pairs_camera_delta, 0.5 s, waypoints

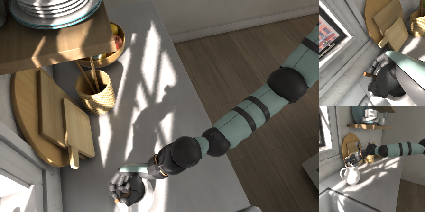R -112 259 632, -41 91 0, -75 -35 56, 0, tips 14 36 107, 21 54 110, 5 44 67, -11 40 60, -27 38 54. Base. Camera 860, 0 -54 -84

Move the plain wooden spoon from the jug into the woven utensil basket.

position x=+2 y=-10 z=-10 rotation rx=-1.0 ry=-0.6 rz=+0.4 grip=+1 thumb thumb_x=+4 thumb_y=+16 thumb_z=-8 index index_x=-1 index_y=-17 index_z=-12 middle middle_x=+0 middle_y=+0 middle_z=-5 ring ring_x=+0 ring_y=+1 ring_z=-3 little little_x=+0 little_y=+1 little_z=-2 | base forward=+0 left=+0 turn_left=+0.0
